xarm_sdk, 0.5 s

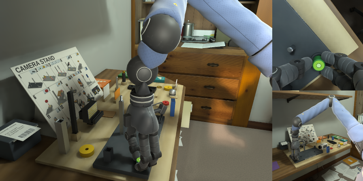R 651 -373 55, 3 3 -100, 6 100 3, 15, tips 0 -21 176, 15 16 176, -15 17 177. Base. Camera 913 -4 461, -51 -77 -39, -83 56 0
arm.set_servo_cartesian([650.7, -373.4, 55.1, 178.0, 1.8, 176.5])
arm.set_gripper_position(85)
arm.move_thumb(0.0, -21.3, 176.1)
arm.move_index(15.2, 15.8, 176.3)
arm.move_middle(-15.2, 16.9, 177.0)
base.move(0.0, 0.0, 0.0)

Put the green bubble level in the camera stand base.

arm.set_servo_cartesian([651.0, -373.9, 69.8, 178.6, 1.8, 176.1])
arm.set_gripper_position(339)
arm.move_thumb(0.0, -41.7, 176.7)
arm.move_index(15.2, 41.5, 177.7)
arm.move_middle(-15.2, 40.7, 178.1)
